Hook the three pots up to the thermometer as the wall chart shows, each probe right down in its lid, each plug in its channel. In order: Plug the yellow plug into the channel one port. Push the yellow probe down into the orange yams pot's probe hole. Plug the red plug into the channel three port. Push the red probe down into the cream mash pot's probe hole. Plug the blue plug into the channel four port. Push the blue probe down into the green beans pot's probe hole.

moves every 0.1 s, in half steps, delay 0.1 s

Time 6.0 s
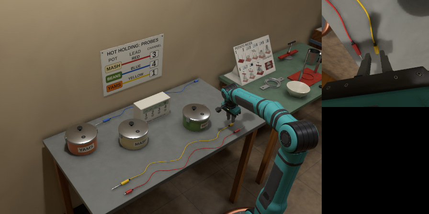C536 R614796623520597516438500579024

R512552511
R510544509
R507532506
R506520501
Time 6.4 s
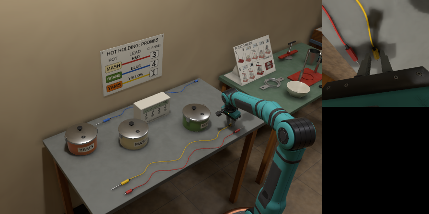C536 R616805625520597515438500579024

hold
hold
R500500498
R500498498500500498476
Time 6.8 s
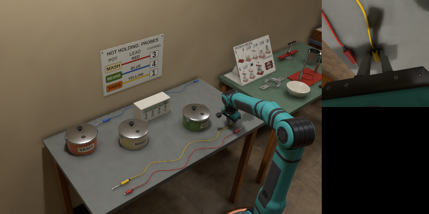C536 R616807625520597516438500579024

hold
hold
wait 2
R499490498
R499480498
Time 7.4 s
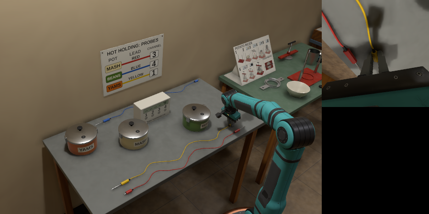C536 R616807625521596516438500579014

R493458494
R488440489
R479422483
R476416478
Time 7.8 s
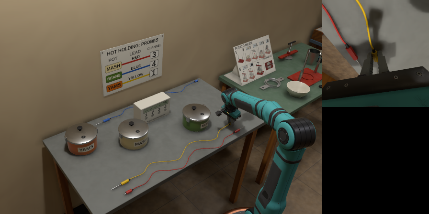C536 R616802625521596516438500579014

R478426480
R483444486
R490466491
hold
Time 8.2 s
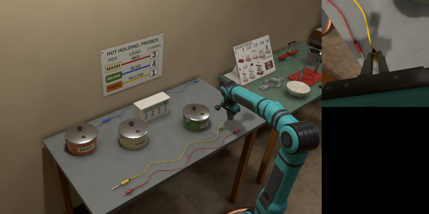C536 R612790622521596516438500579014

hold
hold
hold
R495492495500498500500
R488482489500494500500
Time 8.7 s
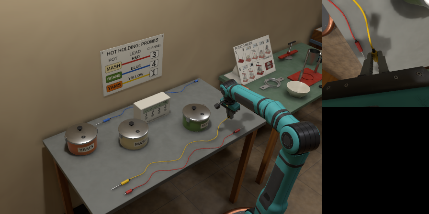C536 R611788621521597516438500579014

R474466482500486500500
R459450474500480502500
R440430466500472502500
R424416458500464502500
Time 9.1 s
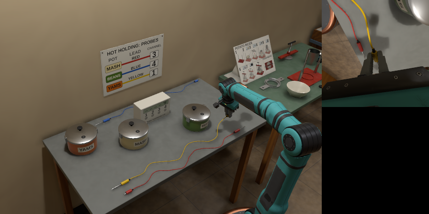C536 R607782619520597517432500574014

R411412449500460500500
R403420442500458502500
R396436437498456501500
R388454433498456501500
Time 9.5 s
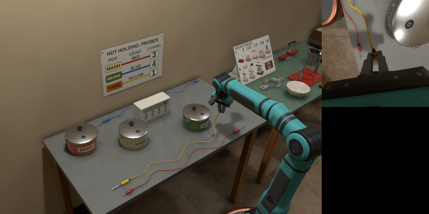C536 R592769611515596521418501557014

R381472429500456502500
R377486430500456502500
R375494438500456502500
R373498454498456501500
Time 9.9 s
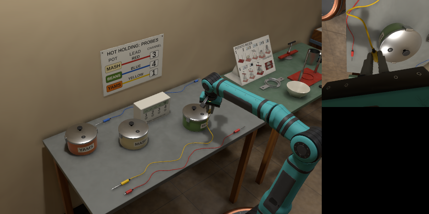C536 R573764600510597524406501534014

R373498481498454501500
R373500509497454503500
R376500539499456504500
R375500559500456502500
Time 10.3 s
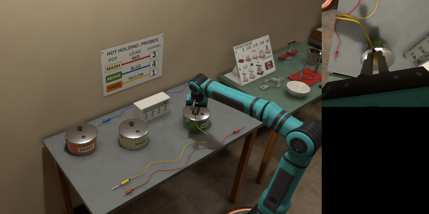C536 R552764597503597525400501509014

R376500566500456502500
R372504563500456502500
R372516548500456502500
R372528536500456502500
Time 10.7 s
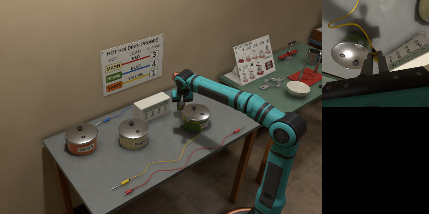C536 R529765608496597524402501481014

R376548520500456502500
R382566512500456502500
R390582505500456502500
R397592503500458502500
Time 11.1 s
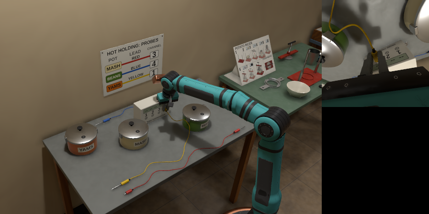C536 R512773611491597522408501460014

R411596504500464502500
R427592506500470502500
R447580506499480504500
R466564506500486502500
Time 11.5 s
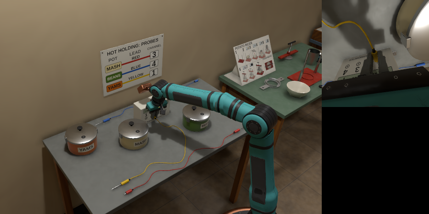C536 R497788612487597520418501442014

R483546504
R493528503
R498514501
hold
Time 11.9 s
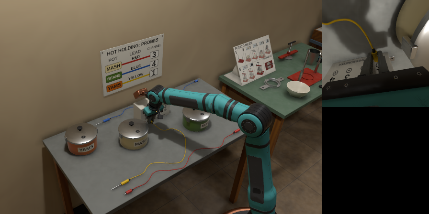C536 R493796613485597519421500439014

hold
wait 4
R506496501
hold
hold
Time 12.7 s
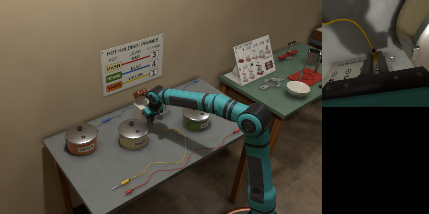C536 R493796613485597519421500439014

hold
hold
R498498501
R494498507
R489498510
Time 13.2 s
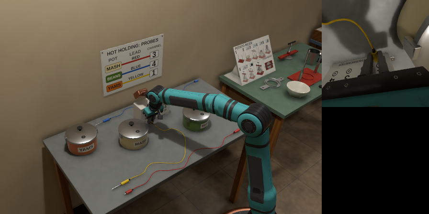C536 R493796613485597519421500439014

R489498512
R489496514
R491496514
R488496518501498502500
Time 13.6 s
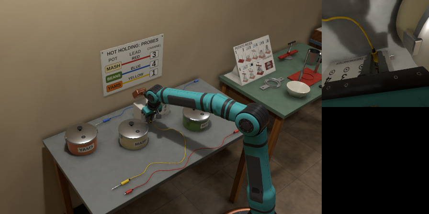C536 R491796615486597519421500439014

R487500522
R487500522
R487500520
R493500511
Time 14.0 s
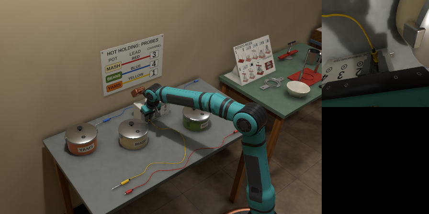C536 R489796618485597518421500438014

R501500502
R502500500
hold
hold
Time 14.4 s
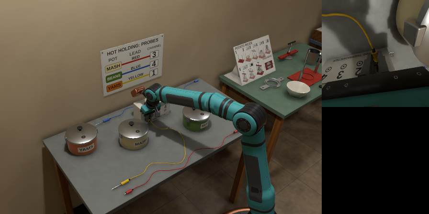C536 R489796618485597519421500438014

R502500500500502500519
hold
hold
R502496499502500500500
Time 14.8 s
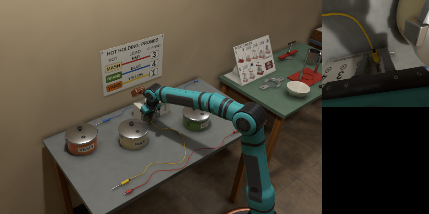C536 R489797618485597519421500439033

R503494497
R505488497
R506480493
R507460487498504501500
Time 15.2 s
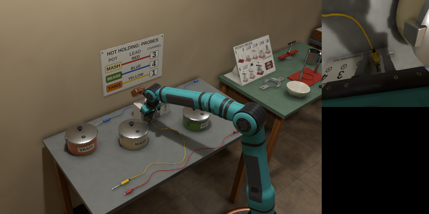C536 R489796618485597519421500439033

R507440479494510501500
R508416467489520502500
R505398454485528503500
R500396436483538502500
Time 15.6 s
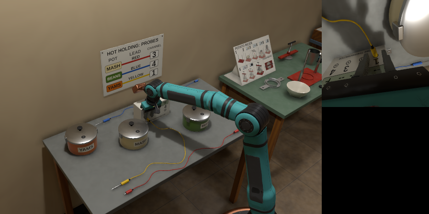C536 R490786614486598517417497444033

R494404419479544503500
R487430398475548502500
R481450380475550502500
R478472365475552502500
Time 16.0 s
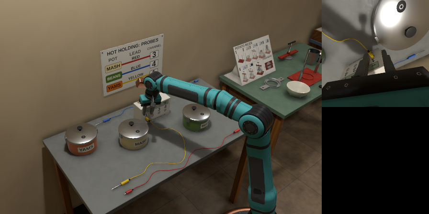C536 R488771598487599507405490471033

R476484355475552502500
R478494349473552502500
R478498349472550504500
R476496347472550504500
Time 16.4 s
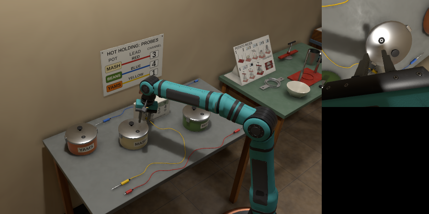C536 R484770577487599499401487498033

R476498347472550504500
R474500348473552502500
R475504350473552502500
R474516356474552504500
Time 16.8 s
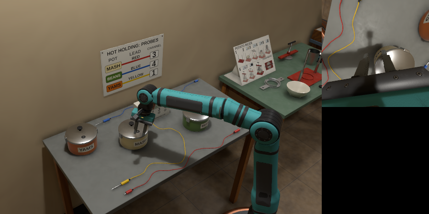C536 R480770552483598489405487529033

R476530363474550504500
R479550372474550504500
R479570380472550504500
R478582390474548504500
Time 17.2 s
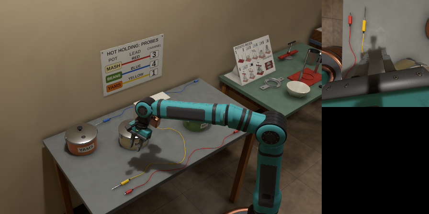C536 R475777528476595480420492559033

R481586403477544503500
R483580422481536502500
R487568440485526503500
R491548461491516502500
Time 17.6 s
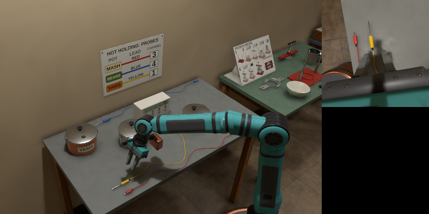C536 R472789515470592476434498575033

R493530476496508501500
hold
hold
hold
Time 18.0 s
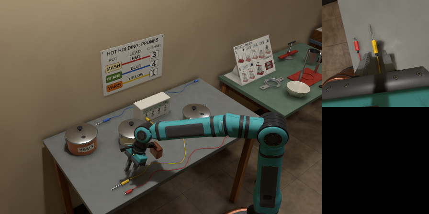C536 R470794511468591475438500579033

hold
R499508498500500502496
R496520493500500502492
R490536489
R489548485
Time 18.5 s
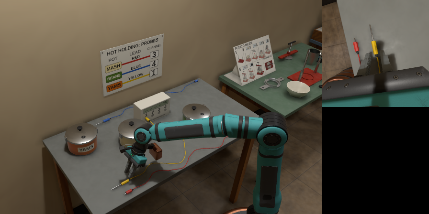C536 R470797511468591475438500578025

R487548485
R489540487
R492526490
R495516495
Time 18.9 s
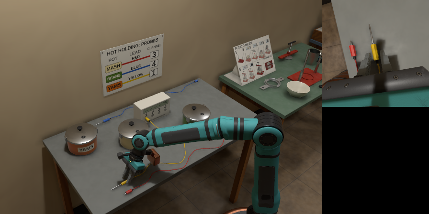C536 R467804508468591475438500578025

R499508496
hold
hold
R502498500500500500475
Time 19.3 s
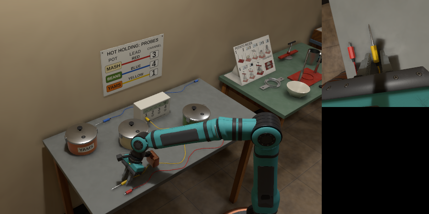C536 R467806508468591475438500578025

hold
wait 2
R502496499
R504490499
R504478501
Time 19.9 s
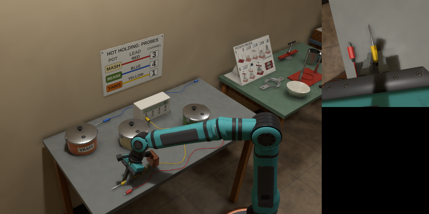C536 R467806508468591475438500578014

R509458504
R514438509
R521422515
R526414518
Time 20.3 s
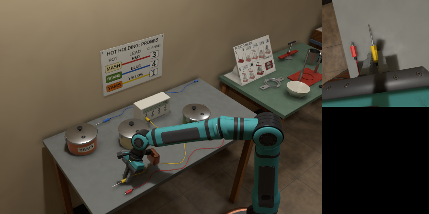C536 R468801508468591475438500578014

R525426518
R520444513
R513466507
hold
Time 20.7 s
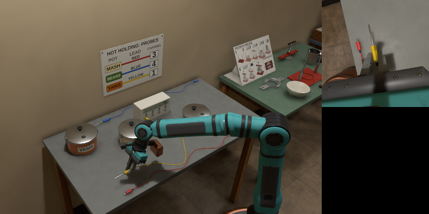C536 R471789511468591475438500578014

R504492501
hold
hold
R500492502504498501500
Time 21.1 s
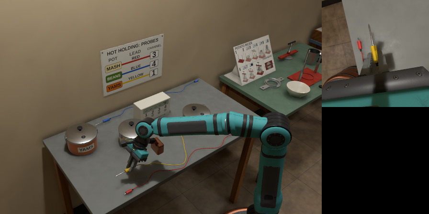C536 R472788512468591475438500578014

R494488507508494500500
R487478513516488500500
R479468522524482502500
R468456530533474501500
